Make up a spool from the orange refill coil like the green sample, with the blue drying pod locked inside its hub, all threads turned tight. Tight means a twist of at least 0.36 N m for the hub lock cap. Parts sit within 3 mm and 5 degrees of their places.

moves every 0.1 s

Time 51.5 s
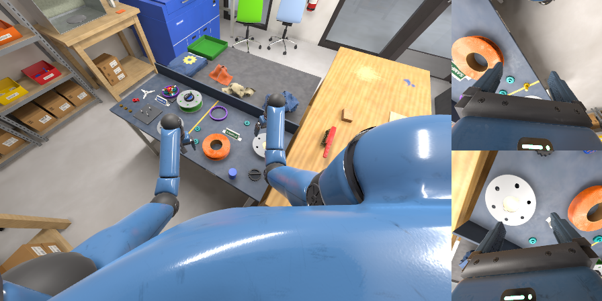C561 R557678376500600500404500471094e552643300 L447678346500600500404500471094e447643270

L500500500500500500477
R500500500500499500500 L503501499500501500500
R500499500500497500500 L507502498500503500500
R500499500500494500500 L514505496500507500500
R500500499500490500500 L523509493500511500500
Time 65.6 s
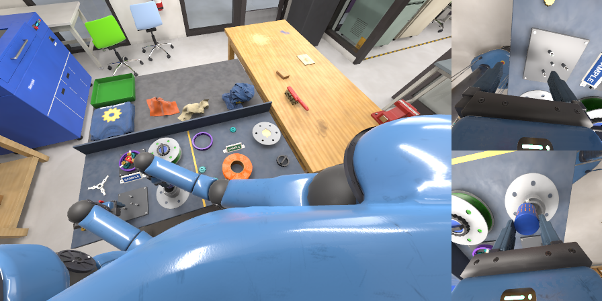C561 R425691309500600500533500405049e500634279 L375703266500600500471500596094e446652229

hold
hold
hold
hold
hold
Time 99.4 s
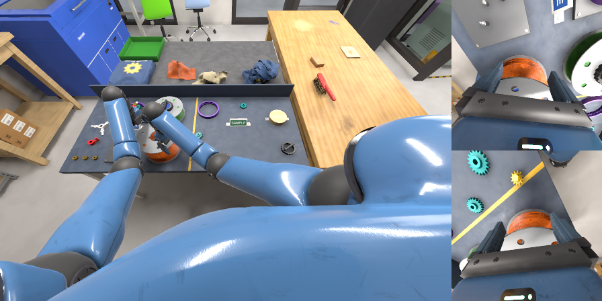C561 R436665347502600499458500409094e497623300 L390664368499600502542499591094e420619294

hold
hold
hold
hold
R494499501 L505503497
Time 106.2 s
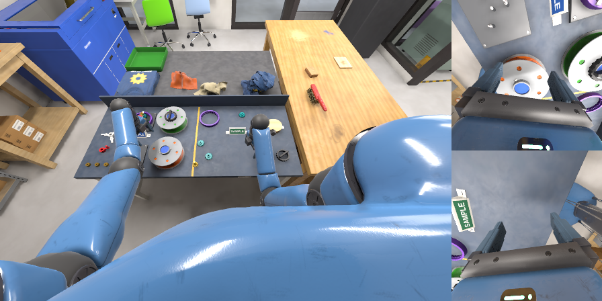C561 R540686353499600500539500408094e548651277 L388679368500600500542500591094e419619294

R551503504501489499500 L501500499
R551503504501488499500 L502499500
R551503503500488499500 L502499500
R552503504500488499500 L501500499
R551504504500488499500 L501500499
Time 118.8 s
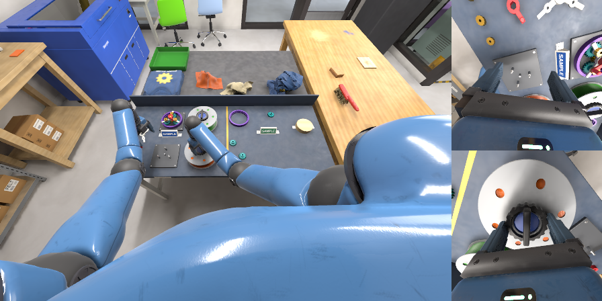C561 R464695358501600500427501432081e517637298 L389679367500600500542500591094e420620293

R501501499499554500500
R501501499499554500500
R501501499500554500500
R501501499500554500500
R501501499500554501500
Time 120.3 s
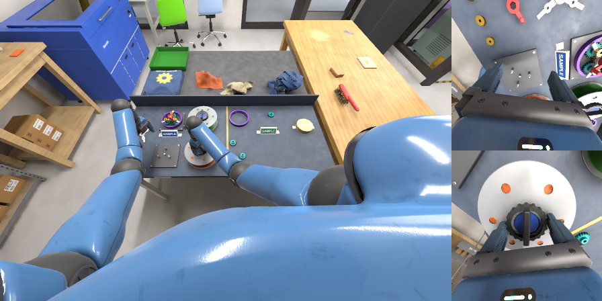C561 R465695358499600500553501585081e518637298 L389679367500600500542500591094e420620293

hold
hold
hold
hold
R499500500500498500500
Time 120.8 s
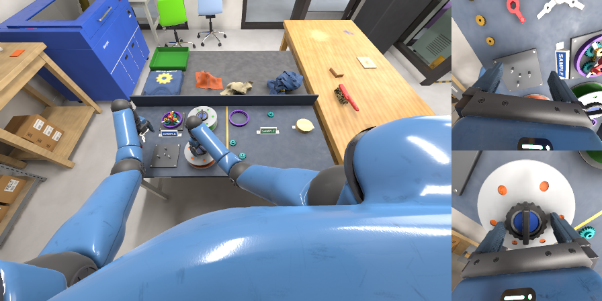C561 R465695358499600500557501582094e517637298 L389679367500600500542500591094e420620293

R499500499500489500500
R500500499500477500500
R501499500500464500500
R501499500500455500500
R500500500500451500500
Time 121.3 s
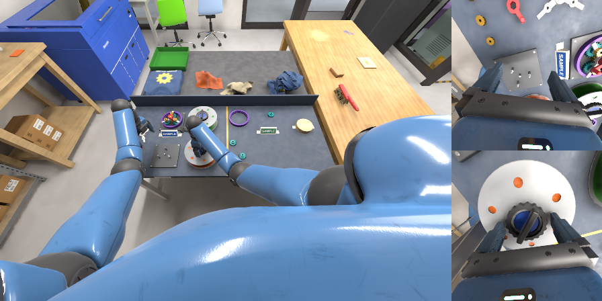C561 R465695358499600499509501600094e517637298 L389679367500600500542500591094e420620293

R500500500500450500500
R500499500500449500500
R500500499500450500500
R500500499500450500500
R500500500500450500500
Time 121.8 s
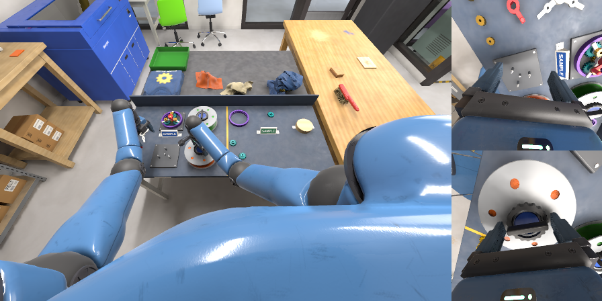C561 R465695358500600499424501565094e517637298 L389679367500600500542500591094e420620293

R500499500500450500500
R500499500500450500500
R500500500500450500500
R500500500500450500500
R500499499500450500500
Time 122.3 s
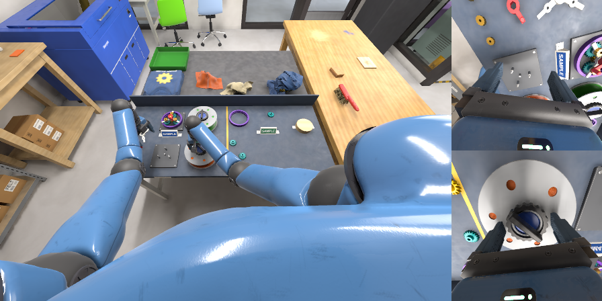C561 R464695358501600500403501476094e517637298 L389679367500600500542500591094e420620293

R500499499500450500500
R501500500500450500500
R501500500500450500500
R500500500500450500500
R500500500500451500500
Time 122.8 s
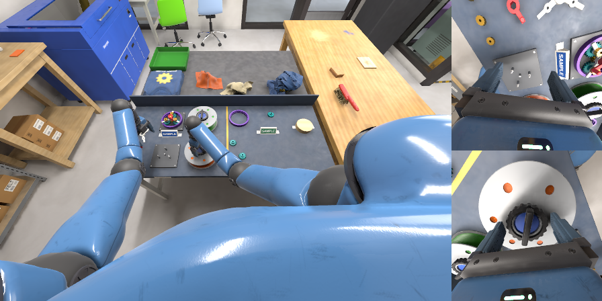C561 R465695358501600500463501407094e517637298 L389679367500600500542500591094e420620293

R500500500500459500500
R500499500500470500500
R500499500500483500500
hold
hold
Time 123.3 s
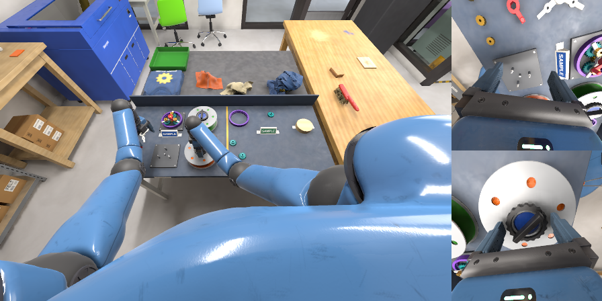C561 R465695358501600500509500400094e517637298 L389679367500600500542500591094e420620293

R500500500500501500477
hold
hold
hold
hold
hold
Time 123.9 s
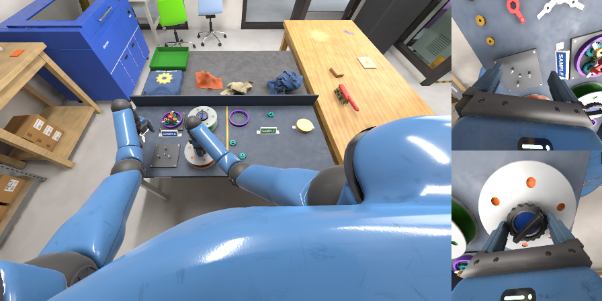C561 R464695358501600500509500400080e517637298 L389679367500600500542500591094e420620293

hold
hold
R500500499500511500500
R500500499500524500500
R500500499500537500500
R500500500500546500500
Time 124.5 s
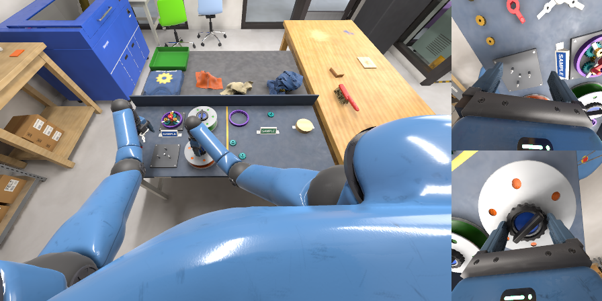C561 R464695358501600500467500406080e517637298 L389679367500600500542500591094e420620293

R500500500500549500500
R500500500500550500500
R500500500500550500500
R501500500500550500500
R501500500500551500500
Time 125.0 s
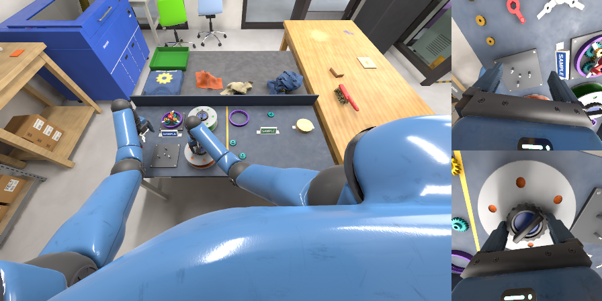C561 R464695358500600500404500472080e517637298 L389679367500600500542500591094e420620293

R501500500500551500500
R501500500500550500500
R501500500500550500500
R501500500500550500500
R501500500500550500500
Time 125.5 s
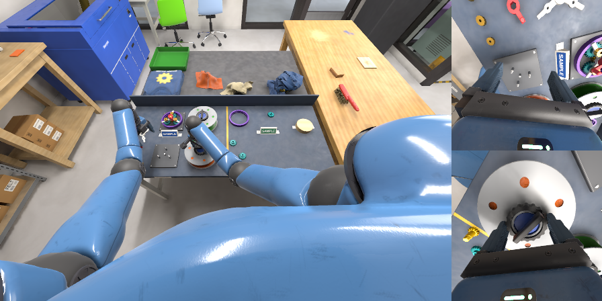C561 R464695358500600499421500561080e517637298 L389679367500600500542500591094e420620293

R501500500500550500500
R501500500500550500500
R501500500500551500500
R501500500500551500500
R502500500500550500500
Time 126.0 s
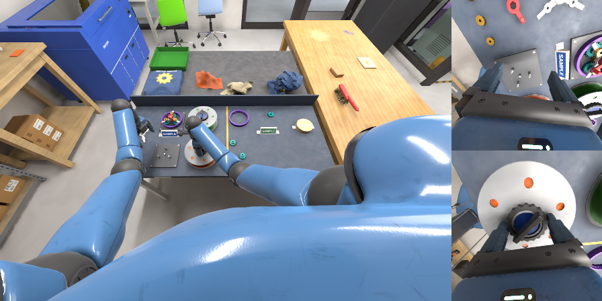C561 R464695358499600500504500600080e517637298 L389679367500600500542500591094e420620293

R502500499500548500500
R501500499500541500500
R501500499500531500513
R501500499500517500500
hold
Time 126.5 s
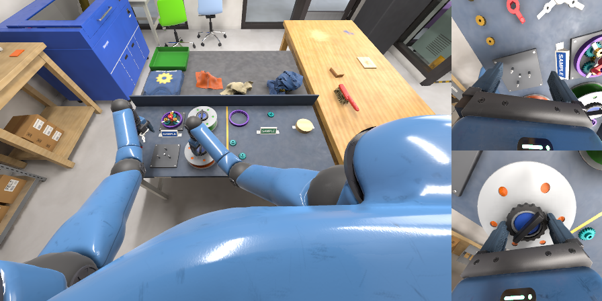C561 R464696358499600500557500582086e517637298 L389679367500600500542500591094e420620293

hold
hold
hold
R500499500500498500500
R500499500500488500500
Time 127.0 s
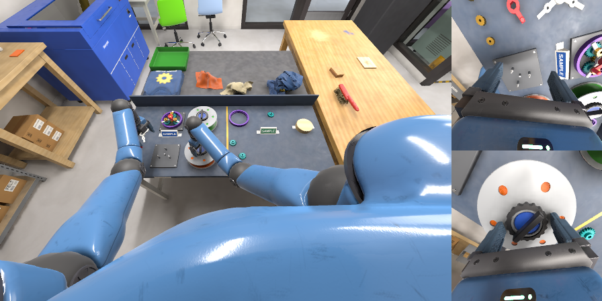C561 R464695358499600500554500584093e517637298 L389679367500600500542500591094e420620293

R500500500500476500500
R500500500500464500500
R500499500500454500500
R500499499500450500500
R500500499500450500500
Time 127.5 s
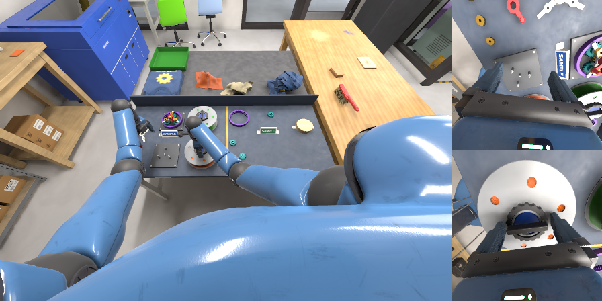C561 R464695358499600500480500598093e517637298 L389679367500600500542500591094e420620293

R500500500500450500500
R500500500500449500500
R501499500500449500500
R501499500500449500500
R500500500500450500500
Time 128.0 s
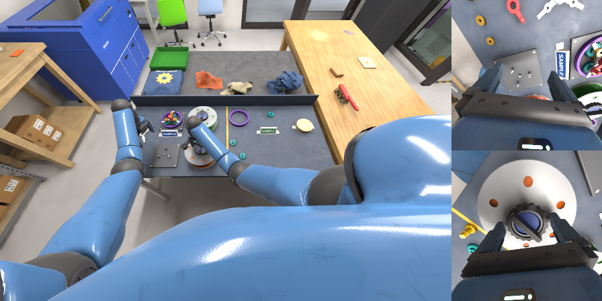C561 R465695358500600499408500539093e517637298 L389679367500600500542500591094e420620293

R500500500500450500500
R500499500500449500500
R500499500500449500500
R500500500500449500500
R500500500500450500500
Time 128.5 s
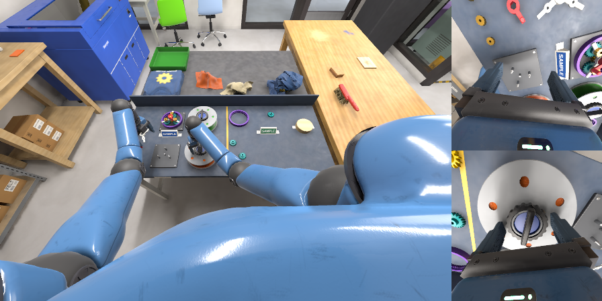C561 R465696358501600500415500447093e517637298 L389679367500600500542500591094e420620293

R500499500500450500500
R500499499500451500500
R500500499500459500500
R500500500500469500500
R500500500500483500500
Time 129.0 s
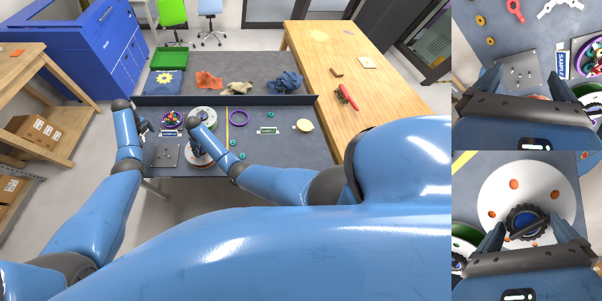C561 R464695358501600500473500404093e517637298 L389679367500600500542500591094e420620293

hold
hold
R500499500500500500477
hold
hold
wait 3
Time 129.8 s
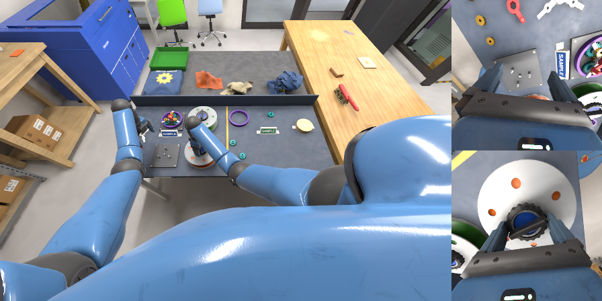C561 R464695358501600500475500403081e517637298 L389679367500600500542500591094e420620293

hold
hold
R501502500500507500500
R501505500500519500500
R501507500500530500500
R501508499500538500500
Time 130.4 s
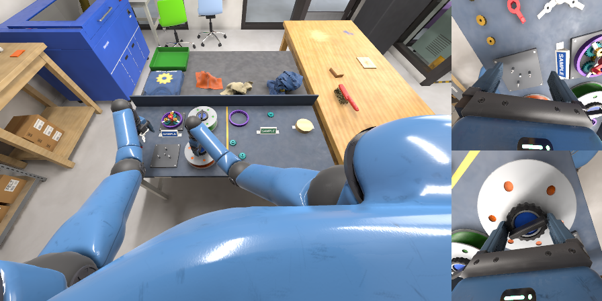C561 R464696359500600500451500413081e516637299 L389679367500600500542500591094e420620294

R501509499500542500500
R501509499500542499500
R501510499499542499500
R501510499499543500500
R501509499499543500500
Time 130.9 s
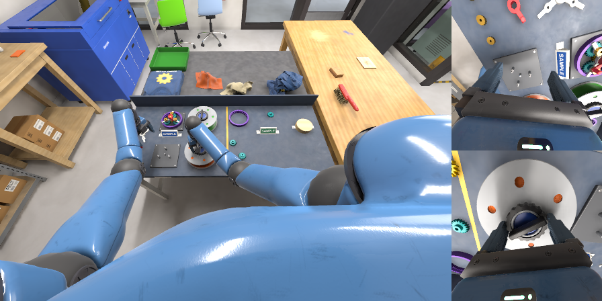C561 R464696359500600500404500473081e516637299 L389679367500600500542500591094e420620294

R501509499499542500500
R501509499499542500500
R501508499499543500500
R501509499499543500500
R501509499500543500500
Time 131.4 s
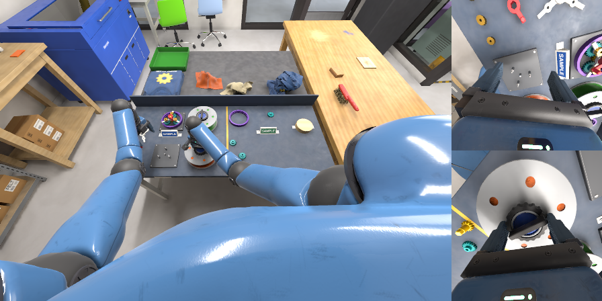C561 R464696359500600500413500549081e516637299 L389679367500600500542500591094e420620294

R501509499500543500500
R501508499499542500500
R501508499499542500500
R501509499499542500500
R501509499499538500500
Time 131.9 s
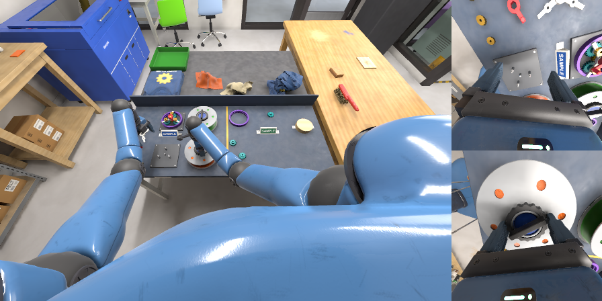C561 R464696359499600500474500596081e517637299 L389679367500600500542500591094e420620294

R501508499499533500500
R501508499499527500500
R501509499499522499500
R501509499499518499500
R501508499500515500500
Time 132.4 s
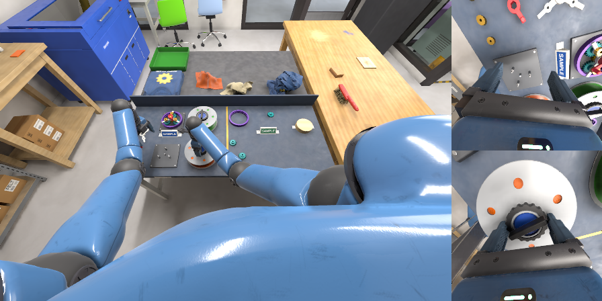C561 R464696359499600500521500598081e517637299 L389679367500600500542500591094e420620294

R501509499500512500500
R501509499499511500500
R501508499499510500500
R501508499499509500500
R501508499499507500500
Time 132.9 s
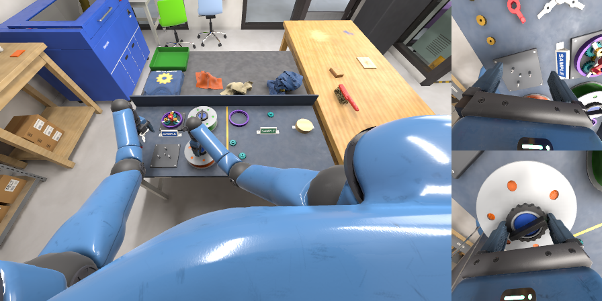C561 R464696359499600501537500593080e517637299 L389679367500600500542500591094e420620294

hold
hold
R502504499
R502501499499502499513
R501500499
R501500499499502500500
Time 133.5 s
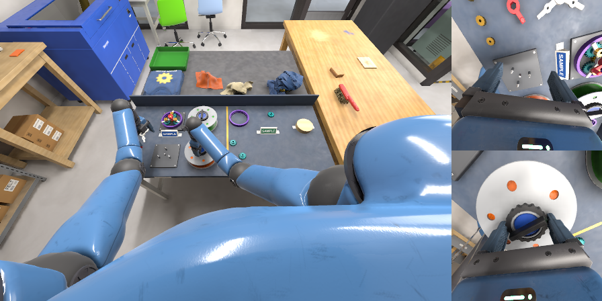C561 R464696358500600501539500592081e517637298 L389679367500600500542500591094e420620293

hold
R501498499
R500493500
R500487500
R500475500
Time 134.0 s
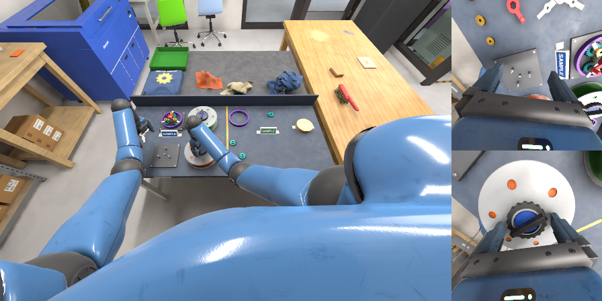C561 R464693358499600500540500592093e517637298 L389679367500600500542500591094e420620293

R500465500
R500462500
R500467499
R500476499
R500486500
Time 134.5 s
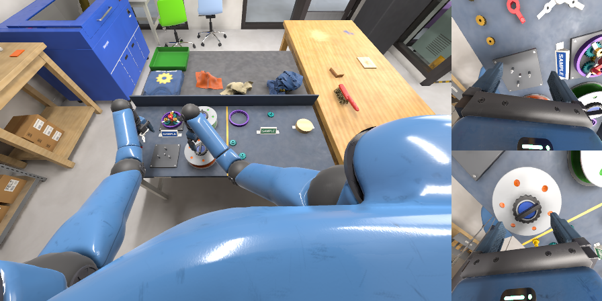C561 R464676358499600500540500592093e516636300 L389679367500600500542500591094e420620293

R500494500
hold
hold
hold
hold
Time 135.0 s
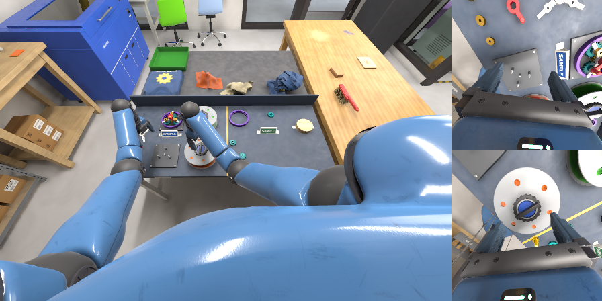C561 R464675358499600500540500592093e516636300 L389679367500600500542500591094e420620293

hold
hold
hold
hold
hold
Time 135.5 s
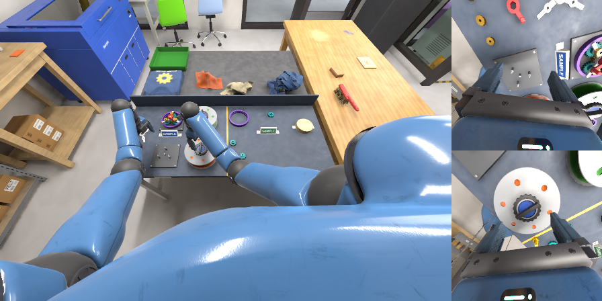C561 R464675358499600500540500592093e516636300 L389679367500600500542500591094e420620293

done
